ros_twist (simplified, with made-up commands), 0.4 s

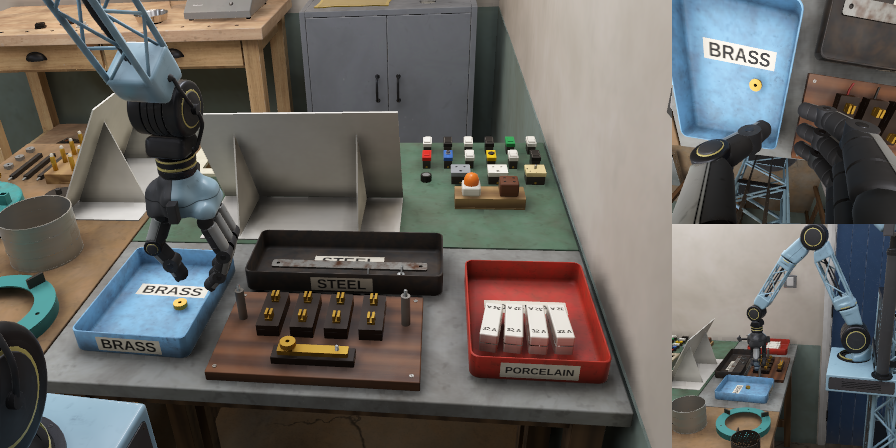R 546 -12 101, 0 0 -100, 15 -99 0, 34, tips 0 -30 176, 30 26 178, 0 28 178, -30 27 178. Camera -278 -450 686, 84 20 -50, 20 -98 -6

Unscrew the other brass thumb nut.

twist: {linear: {x: -0.047, y: -0.093, z: 0.001}, angular: {x: -0.01, y: -0.01, z: -2.02}}
gripper: {position: 0.034}
thumb: {thumb_x: 0.000, thumb_y: 0.000, thumb_z: 0.000}
index: {index_x: 0.000, index_y: 0.000, index_z: 0.000}
middle: {middle_x: 0.000, middle_y: 0.000, middle_z: 0.000}
ring: {ring_x: 0.000, ring_y: 0.000, ring_z: 0.000}
